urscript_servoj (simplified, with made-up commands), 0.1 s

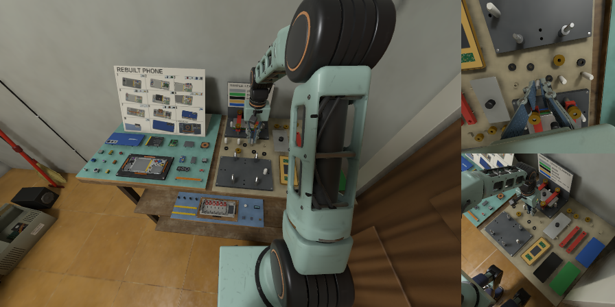R joints -2 30 2 96 -1 54 5, 543 35 38, 1 1 -100, 0 100 1, 12. Torso joints 290. Base. Head 0 49. Camera -2 135 559, 66 0 -75, 0 -100 0
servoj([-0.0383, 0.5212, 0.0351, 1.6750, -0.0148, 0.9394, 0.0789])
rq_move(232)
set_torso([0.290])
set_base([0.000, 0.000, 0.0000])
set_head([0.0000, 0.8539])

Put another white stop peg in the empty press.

servoj([-0.0575, 0.4361, 0.0395, 1.7764, -0.0139, 0.9250, 0.1030])
rq_move(255)
set_base([0.000, 0.000, 0.0001])
